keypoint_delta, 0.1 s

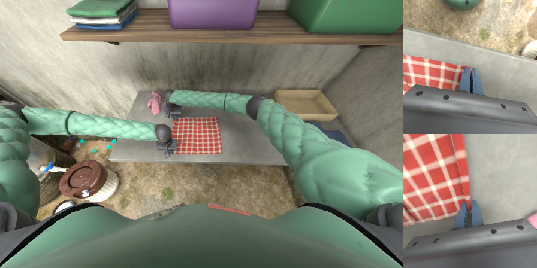R -185 738 640, 0 100 3, -100 0 0, 10. L -186 738 376, -1 100 4, -100 -1 1, 3. Base. Head 0 55. Camera 1572, 0 82 57, 100 0 0

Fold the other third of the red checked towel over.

R501503500497500500506500500 L501503499506501500497501500 B500500500 E501500
